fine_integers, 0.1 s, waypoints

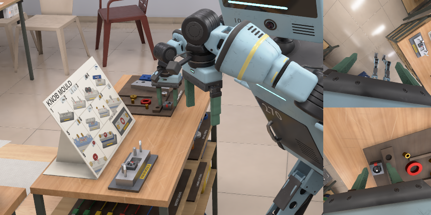R 251 -552 37, 0 1 -100, 73 -69 -1, 52. L 508 200 366, 1 0 -100, 0 -100 0, 110. Base. Camera 1074 1230 920, -37 -83 -42, -90 43 -5
25052,-55190,3676,-28761,-12431,-21,5238,50766,19973,36551,31383,29,84,11000,0,0,0

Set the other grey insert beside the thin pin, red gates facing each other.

25036,-55184,3688,-28763,-12436,-19,1238,50769,20020,36552,31414,6,4,11000,-11,-12,2
